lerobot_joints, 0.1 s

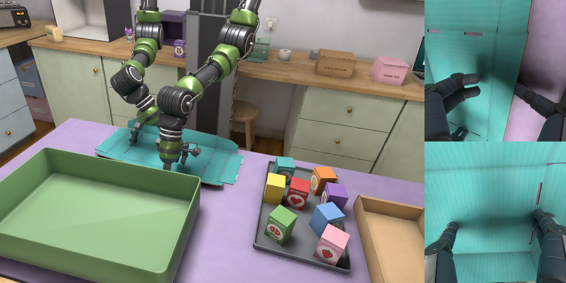R joints -12 5 83 39 -80 99, 485 -69 16, 1 -1 -100, -2 -100 1, 126, tips 0 -75 145, 12 73 147, -12 74 147. L joints -18 26 55 -6 -59 -164, 590 54 17, -30 2 -95, 95 -7 -30, 47, tips 0 34 130, 12 -31 131, -12 -30 131. Torso joints 718. Base. Camera 1205 279 577, -81 -15 -57, -23 97 6
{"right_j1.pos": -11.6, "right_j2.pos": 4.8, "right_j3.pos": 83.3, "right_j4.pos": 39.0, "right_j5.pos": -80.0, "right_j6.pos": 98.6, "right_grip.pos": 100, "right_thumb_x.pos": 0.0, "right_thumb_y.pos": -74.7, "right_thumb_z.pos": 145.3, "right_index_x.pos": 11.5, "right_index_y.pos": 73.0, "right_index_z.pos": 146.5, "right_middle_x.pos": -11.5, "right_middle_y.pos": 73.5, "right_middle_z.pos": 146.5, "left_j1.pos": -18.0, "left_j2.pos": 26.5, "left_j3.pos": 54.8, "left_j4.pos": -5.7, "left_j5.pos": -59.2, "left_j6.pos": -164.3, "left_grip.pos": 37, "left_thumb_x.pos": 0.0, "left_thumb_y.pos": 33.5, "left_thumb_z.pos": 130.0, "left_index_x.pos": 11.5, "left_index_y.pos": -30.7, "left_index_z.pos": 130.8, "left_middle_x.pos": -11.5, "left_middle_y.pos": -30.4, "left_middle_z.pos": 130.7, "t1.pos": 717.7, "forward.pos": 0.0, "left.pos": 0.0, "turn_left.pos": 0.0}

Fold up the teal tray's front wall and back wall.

{"right_j1.pos": -11.1, "right_j2.pos": 4.8, "right_j3.pos": 81.0, "right_j4.pos": 40.0, "right_j5.pos": -79.8, "right_j6.pos": 96.1, "right_grip.pos": 92, "right_thumb_x.pos": 0.0, "right_thumb_y.pos": -63.6, "right_thumb_z.pos": 149.3, "right_index_x.pos": 11.5, "right_index_y.pos": 65.7, "right_index_z.pos": 148.6, "right_middle_x.pos": -11.5, "right_middle_y.pos": 62.5, "right_middle_z.pos": 149.5, "left_j1.pos": -18.7, "left_j2.pos": 21.6, "left_j3.pos": 65.4, "left_j4.pos": -6.0, "left_j5.pos": -64.9, "left_j6.pos": -164.1, "left_grip.pos": 36, "left_thumb_x.pos": 0.0, "left_thumb_y.pos": 32.6, "left_thumb_z.pos": 129.6, "left_index_x.pos": 11.5, "left_index_y.pos": -31.0, "left_index_z.pos": 131.3, "left_middle_x.pos": -11.5, "left_middle_y.pos": -30.7, "left_middle_z.pos": 130.8, "t1.pos": 716.7, "forward.pos": 0.0, "left.pos": 0.0, "turn_left.pos": 0.0}
